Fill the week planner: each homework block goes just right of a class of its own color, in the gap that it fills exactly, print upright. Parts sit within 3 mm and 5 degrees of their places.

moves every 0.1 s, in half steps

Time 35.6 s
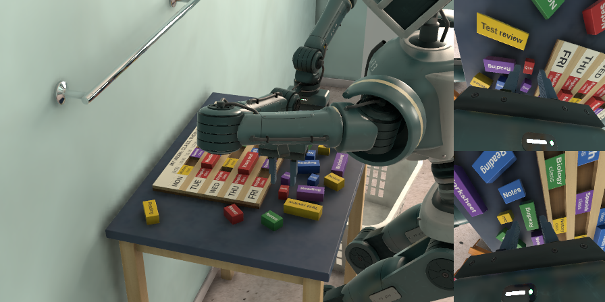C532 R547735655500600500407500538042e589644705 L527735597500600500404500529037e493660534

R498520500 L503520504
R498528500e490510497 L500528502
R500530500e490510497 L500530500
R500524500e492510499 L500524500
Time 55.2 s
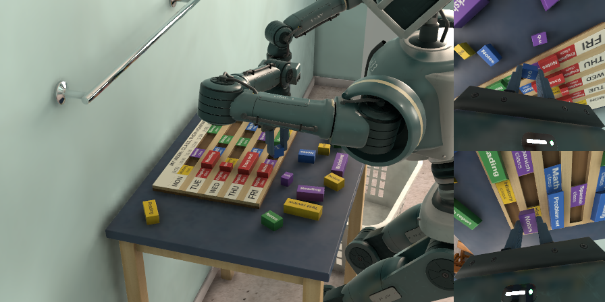C532 R529730689501600499406501535029e598653713 L523730628500600500410500456029e492659560

R403504567502498502500 L395500582500568502500e505512536
R410510560 L396502580502568502500e509514545
R424518549500498502500 L400504577502566502500
R445524536 L411510571500564502500
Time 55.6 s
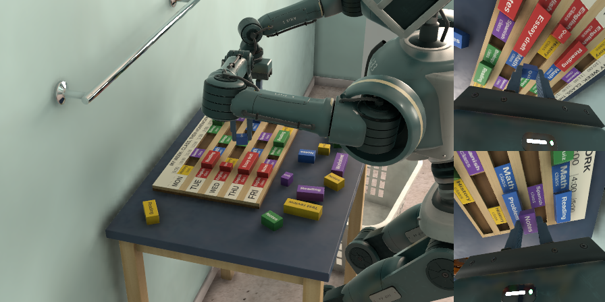C532 R511732701501600499406501534029e585659707 L501730644501600500400501503029e494662569

R465526525 L426518559500556502500
R482520513 L444526545502546502500
R493512505 L464526529502532502500
R496504503 L480520517500518502500
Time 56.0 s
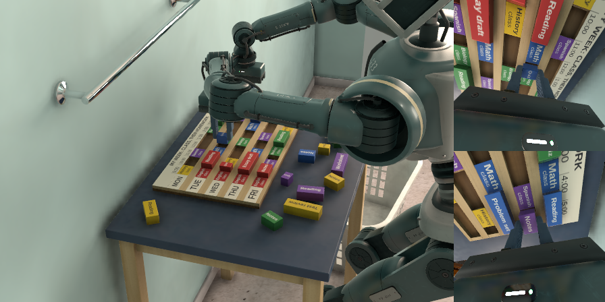C532 R508736704500600500406500534029e580663704 L491735652501600500405501532029e497668578

L493512507
hold
L500502500
hold
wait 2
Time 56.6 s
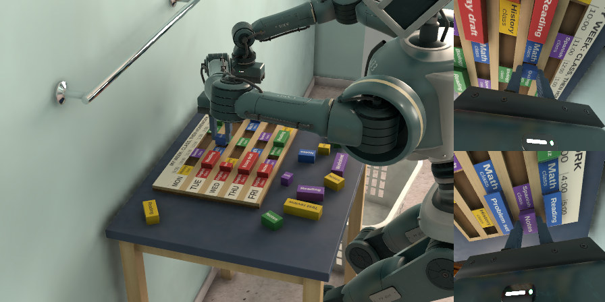C532 R508736704500600500406500534029e580663704 L490736653500600500406500533029e498669580

R502502500502500500500 L500502500
R502506502 L500506500500498500500
R500510502 L500510500
R500516502 L500514500
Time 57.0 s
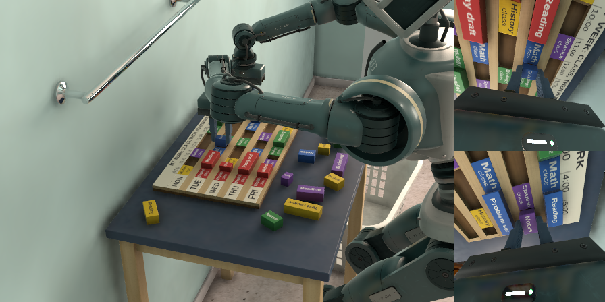C532 R508737704500600500406500534029e580663704 L490737653500600500405500532029e498669580

R500516500 L500516500
R500514500 L500516500
R500510500
L500502500
hold
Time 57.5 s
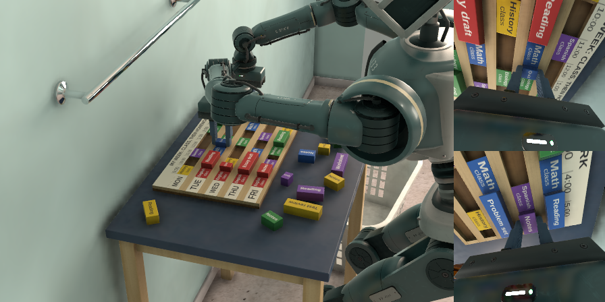C532 R508739704500600500406500534029e580665704 L490740653500600500405500532029e498671580

hold
R500500500
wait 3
R500500500500500500513 L500502500500500500513
hold
hold
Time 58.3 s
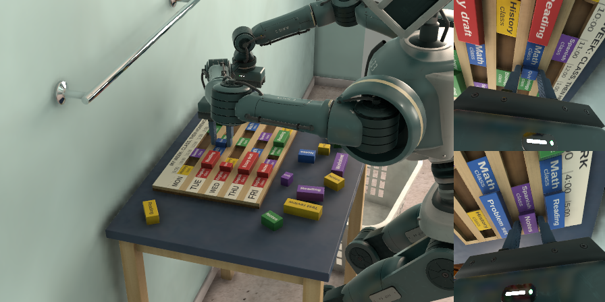C532 R508739704500600500406500534039e580665704 L490740653500600500405500532038e498671580

hold
R500494500 L500492500
R500480500 L500476500
R502466498500498500500 L502462498500504500500
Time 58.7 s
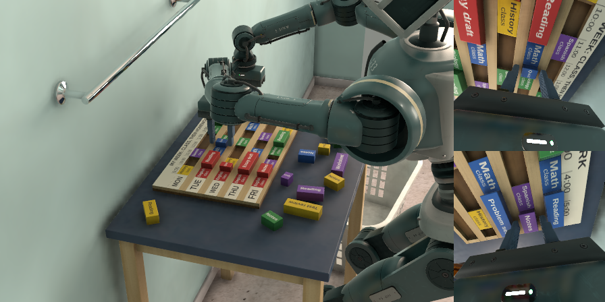C532 R508738704500600500406500534042e580664704 L490738653500600500405500532042e498670580

R507460495500496500500 L507456495500512500500
R520464487500494500500 L524462484500526500500
R544476471500490500500 L550476468500550500500
R566488456500486500500 L576488451500570500500e484484456
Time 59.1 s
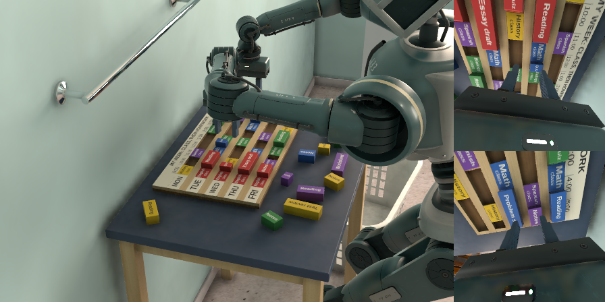C532 R513731701500600501404500529042e585659707 L496730649500600500414500551042e496666575

R583496447500484500500 L594496438500580500500e485482454
R591498442500484500500 L603500432500582500500
R594502440498482498500 L609502430498582498500
R592498440498482498500e554484521 L607498430498582498500
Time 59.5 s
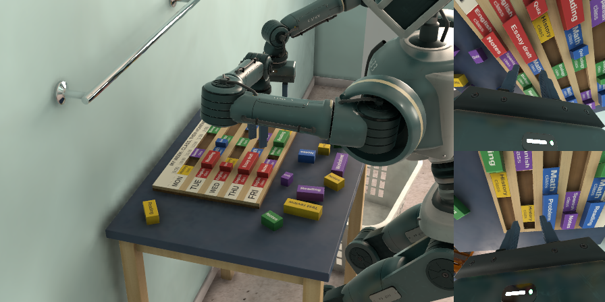C532 R528730690499600501402499519042e599655714 L514730637499600500451499587042e493663565

R594498440498482498500e551484517 L607500430500582498500
R594498438500482498500e549486515 L609500430500582498500
R594500440500482498500e542494512 L609500430500584498500
R591502442500484498500e538496511 L605502432500582500500
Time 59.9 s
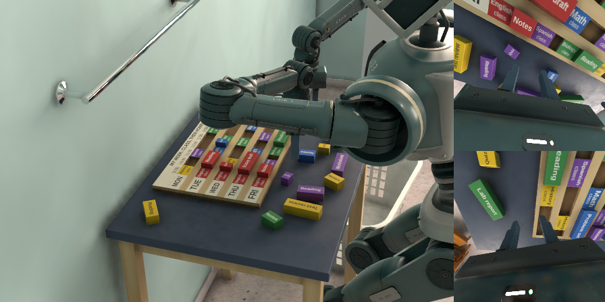C532 R548730677500600501400500505042e609652717 L537730622500600500510500600042e493663563

R583506447498484498500e529500508 L594508438500578500500
R572512453498486498500 L581514446498570498500
R553518464500488500500 L563520459498556498500
R537522476500492500500 L543522474500540498500
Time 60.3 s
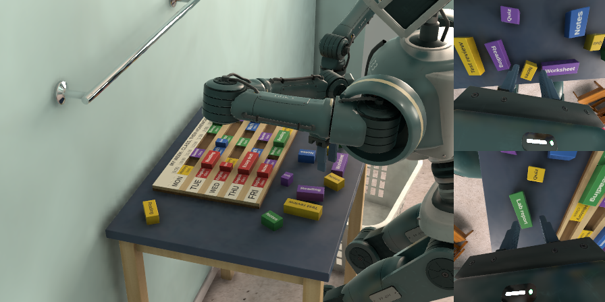C532 R565732667500600500400500495042e613653719 L556732610500600500560500580042e494664570

R518518487 L522518487500524498500
R507512495500498498500 L511512494
R504506497 L504506497500502500500
hold
